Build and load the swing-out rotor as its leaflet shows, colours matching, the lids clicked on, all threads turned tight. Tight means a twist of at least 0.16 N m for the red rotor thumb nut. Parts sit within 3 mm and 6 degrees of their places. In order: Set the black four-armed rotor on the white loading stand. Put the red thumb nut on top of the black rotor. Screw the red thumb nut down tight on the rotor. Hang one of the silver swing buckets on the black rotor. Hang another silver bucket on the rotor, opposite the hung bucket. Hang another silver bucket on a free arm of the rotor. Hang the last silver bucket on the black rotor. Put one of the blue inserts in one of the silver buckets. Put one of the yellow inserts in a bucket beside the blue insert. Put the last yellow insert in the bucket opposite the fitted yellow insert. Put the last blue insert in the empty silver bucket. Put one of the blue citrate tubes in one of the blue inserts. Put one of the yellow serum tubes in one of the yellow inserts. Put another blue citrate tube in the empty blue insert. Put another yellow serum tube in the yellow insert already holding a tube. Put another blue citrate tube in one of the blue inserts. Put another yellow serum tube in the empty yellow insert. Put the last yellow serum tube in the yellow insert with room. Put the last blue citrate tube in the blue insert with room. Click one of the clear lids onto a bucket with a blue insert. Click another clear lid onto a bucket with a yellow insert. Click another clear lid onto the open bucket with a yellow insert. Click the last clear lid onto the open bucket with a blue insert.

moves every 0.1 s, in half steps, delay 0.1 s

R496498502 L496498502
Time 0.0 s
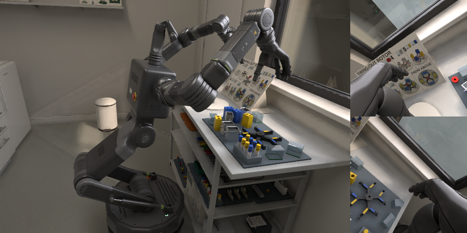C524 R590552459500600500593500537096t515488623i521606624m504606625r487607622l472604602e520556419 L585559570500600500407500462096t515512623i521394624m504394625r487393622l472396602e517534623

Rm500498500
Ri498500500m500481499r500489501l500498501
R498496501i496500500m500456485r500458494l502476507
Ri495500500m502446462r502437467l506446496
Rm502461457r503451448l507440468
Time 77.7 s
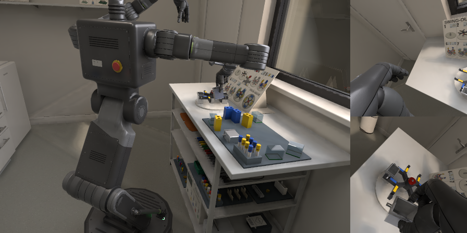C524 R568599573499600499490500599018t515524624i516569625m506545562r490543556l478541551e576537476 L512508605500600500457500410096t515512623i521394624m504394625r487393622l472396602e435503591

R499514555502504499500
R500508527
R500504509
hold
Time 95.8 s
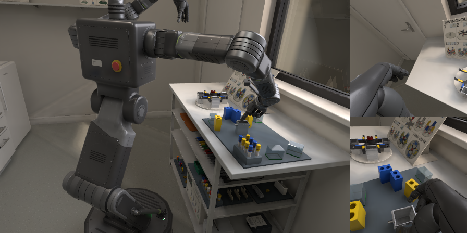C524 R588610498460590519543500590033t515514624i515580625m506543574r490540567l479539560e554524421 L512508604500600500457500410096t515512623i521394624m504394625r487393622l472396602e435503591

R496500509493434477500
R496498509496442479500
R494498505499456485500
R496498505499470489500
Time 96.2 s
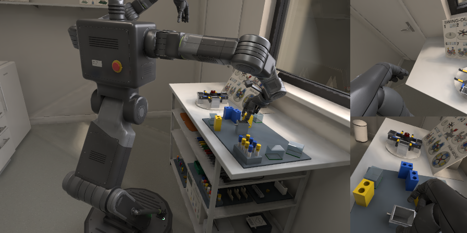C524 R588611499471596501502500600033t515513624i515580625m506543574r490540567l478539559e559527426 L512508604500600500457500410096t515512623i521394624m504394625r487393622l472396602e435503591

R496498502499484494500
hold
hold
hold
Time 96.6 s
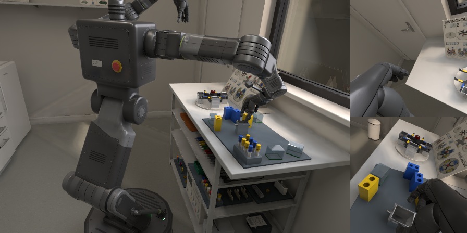C524 R588611499472596499497500600033t515513624i515580625m506543574r490540567l478539559e559527427 L512508604500600500457500410096t515512623i521394624m504394625r487393622l472396602e435504591

hold
R498502501
R498508501
R498516501
R498524501t500503500i500497500
R498530501t500505500i500495500
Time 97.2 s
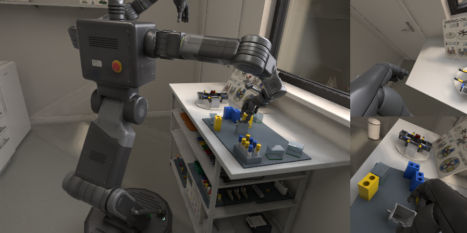C524 R588613499472596499497500600033t515514624i515580625m506543574r490540567l478539559e561527429 L512508604500600500457500410096t515512623i521394624m504394625r487393622l472396602e435504591

R496530502t500505500i500495500
R498522501t500504500i500495500
R498512501t500504500i500495500
R497504499t500504500i500495500
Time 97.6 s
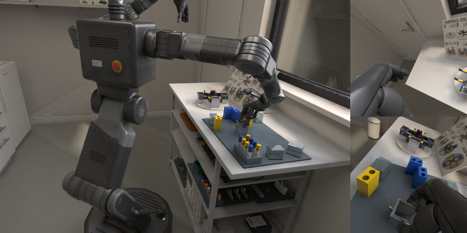C524 R588619499472596499497500600024t515519624i515574625m506543574r490540567l478539559e562528431 L512508604500600500457500410096t515512623i521394624m504394625r487393622l472396602e435504591

Rt500504500i500495500
Rt500504500i500495500
Rt500499500i500499500
R498498501t501505499i501494499r500500499
R498490501t501511498i502488497m500500497r500500497l501501498
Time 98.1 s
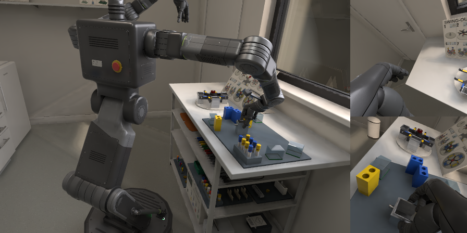C524 R588620499472596499497500600020t515522625i515570626m506543574r490540567l478539559e562528431 L512508604500600500457500410096t515512623i521394624m504394625r487393622l472396602e435504591

R498478501t501515497i502485496
R497452499m500500497r500500497l501501497
R497424499t501514497i501485496m500500497r500500497e476494467
R497398499m500500497r500500497l500500498
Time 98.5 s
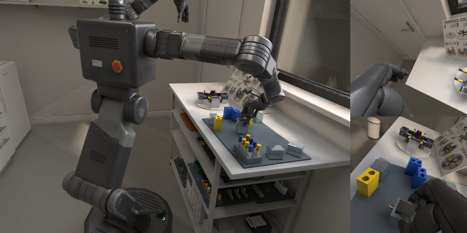C524 R588614499472596499497500600017t515523624i516569625m506543571r490540563l479540556e560527427 L512508604500600500457500410096t515512623i521394624m504394625r487393622l472396602e435503591

R496386502m500500497r500500497l500500498
R496388500
R498396501m500500497r500501497l500501498
R498420501e490500489
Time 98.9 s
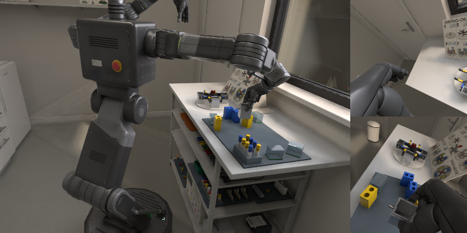C524 R588592499473596499497500600017t515523624i515568625m506543567r490540560l479540554e554523421 L512508604500600500457500410096t515512623i521394624m504394625r487393622l472396602e435503591

R498446501t501514497m500500497r500501498l500501498e495500496
R498470501e495502496
R498486501m500501498r500501498l500501498
hold
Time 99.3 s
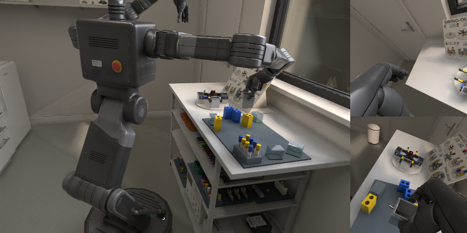C524 R588583499472596499497500600017t515523624i515568625m507543564r490541557l478541552e553524420 L512508604500600500457500410096t515512623i521394624m504394625r487393622l472396602e435504591

hold
Rm500501500r499502499
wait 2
B503502500
B510507501
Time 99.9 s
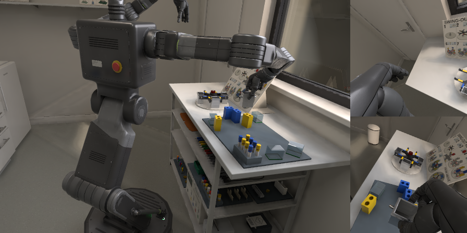C524 R588583499472596499497500600018t515523624i515568625m506545563r489543556l478542551e553524421 L512508604500600500457500410096t515512623i521394624m504394625r487393622l472396602e435504592

B521515502
B532523503
B541530503
B548535504
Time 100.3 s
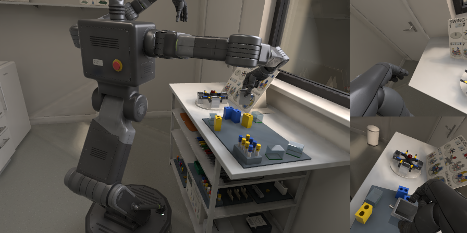C524 R585583514472596499497500600018t515523624i515568625m506545563r489543556l478542551e552524436 L508508618500600500458501409096t515512623i521394624m504394625r487393622l472396602e431504606

B552538504
B553538504
B551537503
B547534503
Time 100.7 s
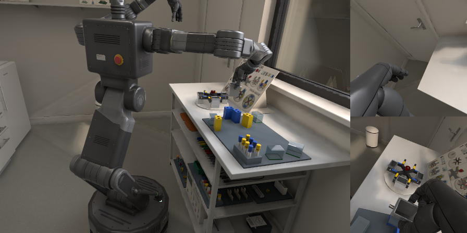C524 R580583543472596498496501600018t515523624i515568625m506545563r489543556l478542551e547524463 L502508647500600500459500409096t515512623i521394624m504394625r487393622l472396602e425504632

B540529503
B531523503
B522516502
R498496492502500499500 B511508501
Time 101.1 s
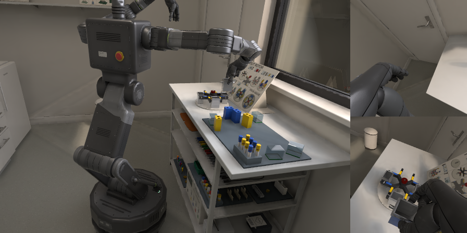C524 R576583562472596498495501600018t515523624i515568625m506545563r489543556l478542551e544524481 L497509665500600500460500409096t515512623i521394624m504394625r487393622l472396602e422503648

hold
hold
hold
hold
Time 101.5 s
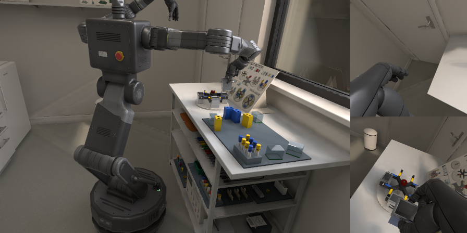C524 R577583560472596499495500600018t515523624i515568625m506545563r489543556l478542551e544524482 L498508663500600501459501409096t515512623i521394624m504394625r487393622l472396602e421503649

hold
hold
hold
hold
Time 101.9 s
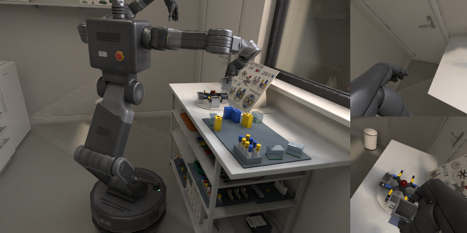C524 R576583562473596498495500600018t515523624i515568625m506545563r489543556l478542551e544524482 L497508665500600500460500408096t515512623i521394624m504394625r487393622l472396602e421504650

hold
hold
R496496513
R491496531
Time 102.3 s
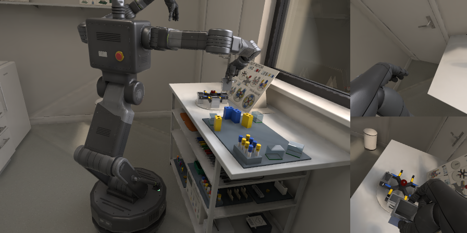C524 R577583562472596499495500600018t515523624i515568625m506545563r489543556l478542551e544524482 L498508664500600500460500408096t515512623i521394624m504394625r487393622l472396602e421504649

R485496559
R482498583
R477498613500498500500
R473498633t500514497
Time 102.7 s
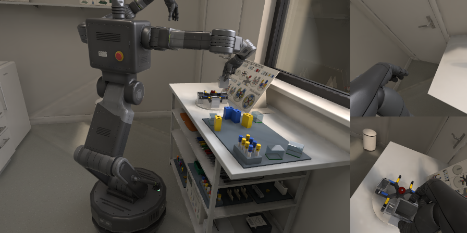C524 R574583578472596498494500600018t515523624i515568625m506545563r489543556l478542551e551525490 L497508664500600500460500408096t515512623i521394624m504394625r487393622l472396602e421504649

R470504643500498500500
R470512643
R471532636
R474552625
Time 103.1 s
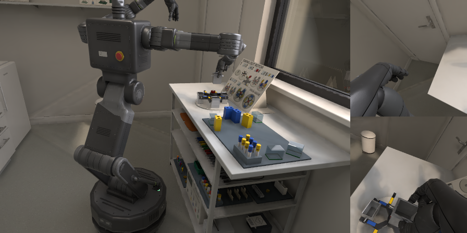C524 R568586606472596497493501600018t514524624i515568625m506545563r489543556l478542551e561530511 L498508665500600500460500408096t515512623i521394624m504394625r487393622l472396602e421504649

R478570599501498497500
R484572571e514524576
R490558541
R496536518
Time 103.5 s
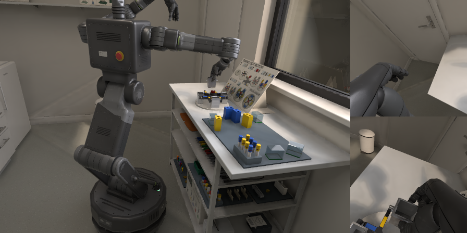C524 R565600623472596497492501600018t514524624i515568625m506545563r489543556l478542551e565535527 L498508665500600500460500408096t515512623i521394624m504394625r487393622l472396602e421503649

R496516502
hold
hold
hold
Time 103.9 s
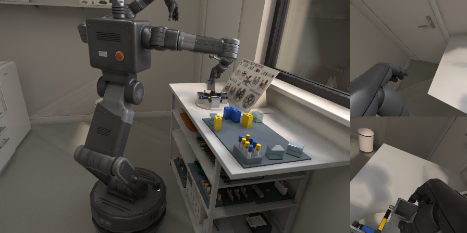C524 R565602623473596498492500600018t514524624i515568625m506545563r489543556l478542551e565536528 L498508664500600500460500409096t515512623i521394624m504394625r487393622l472396602e421503649

hold
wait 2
R496496497
hold
R496496497
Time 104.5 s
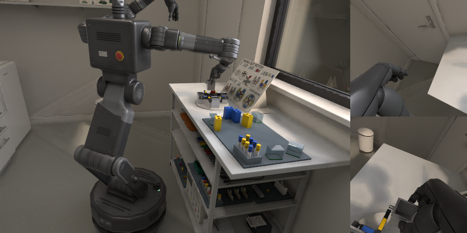C524 R565602623473596498492500600018t514524624i515568625m506545563r489543556l478542551e565536528 L498508665500600500460500408096t515512623i521394624m504394625r487393622l472396602e421504649

hold
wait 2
R497500499502502504500
R497508499503504505500
R499520498
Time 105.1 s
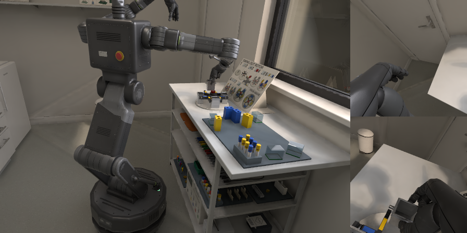C524 R565604623470596499494499600018t514524624i515568625m506545563r489543556l478542551e564536527 L498508665500600500460500408096t515512623i521394624m504394625r487393622l472396602e421504649

R497530499
R497540499
R496546497
R497544499
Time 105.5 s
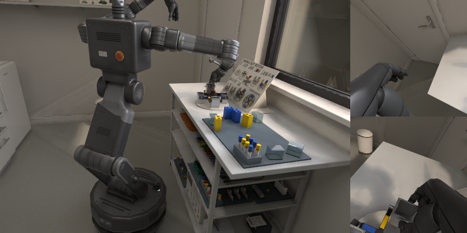C524 R565611623470595499494499600018t514524624i515568625m506545563r489543556l478542551e564539529 L498508665500600500460500408096t515512623i521394624m504394625r487393622l472396602e421504649

R497538499
R497526499t502514497
R499514498
R497504499
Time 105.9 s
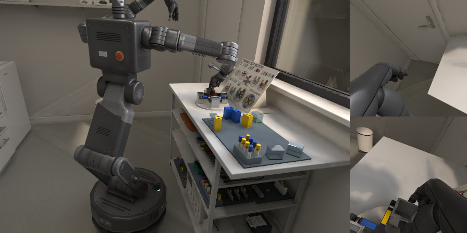C524 R565618623470595499494499600018t514524624i515568625m506545563r489543556l478542551e564541531 L498508665500600500460500408096t515512623i521394624m504394625r487393622l472396602e421504649

hold
R499496498
hold
R500496500
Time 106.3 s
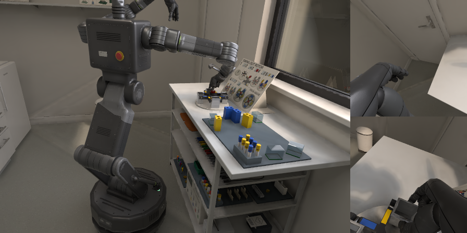C524 R565618623470596499494499600018t514524624i515568625m506545563r489543556l478542551e564541531 L498508665500600500460500408096t515512623i521394624m504394625r487393622l472396602e421503649

hold
hold
hold
R497498499t501507499i501493499
Rt500499500i500499500
